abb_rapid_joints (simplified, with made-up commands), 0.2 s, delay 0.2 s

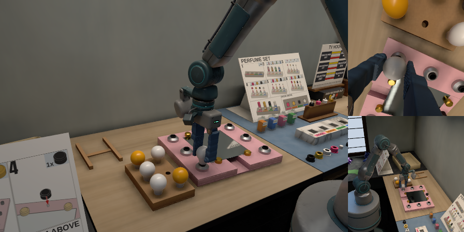R joints -22 27 121 2 32 100, 450 175 76, 0 1 -100, 98 18 0, 42. Torso joints 114. Base. Camera -196 572 514, 83 -40 -39, -42 -91 4
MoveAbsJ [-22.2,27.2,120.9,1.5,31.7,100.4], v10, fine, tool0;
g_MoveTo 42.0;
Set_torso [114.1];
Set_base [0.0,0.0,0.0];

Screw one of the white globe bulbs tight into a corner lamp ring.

MoveAbsJ [-20.6,26.6,122.1,0.9,31.2,140.0], v40, fine, tool0;
g_MoveTo 33.9;
Set_base [-0.1,0.0,0.0];
